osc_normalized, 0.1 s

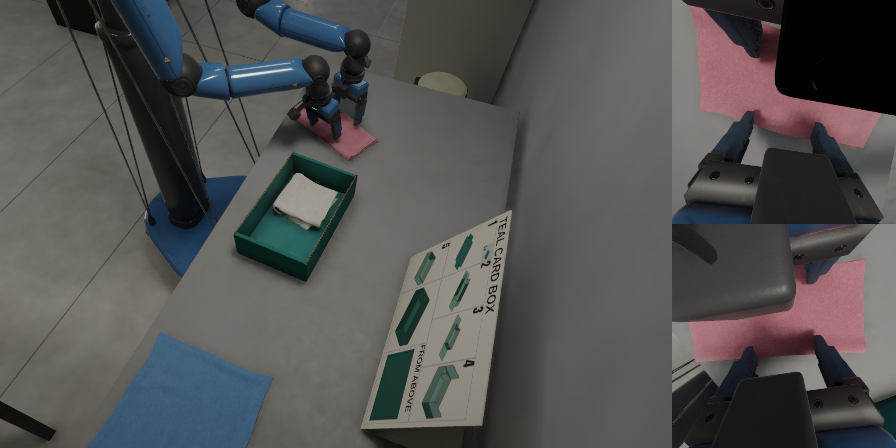R 410 66 42, 9 22 -97, 93 -36 0, 79. L 445 153 39, -2 -6 -100, -93 38 0, 80. Base. Camera 722 -900 934, -15 58 -80, 94 33 6

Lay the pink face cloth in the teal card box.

[-0.001, 0.004, -0.031, -0.002, -0.001, -0.014, -0.69, 0.001, -0.005, -0.031, 0.002, -0.001, -0.005, -0.70, 0.000, 0.000, 0.000]
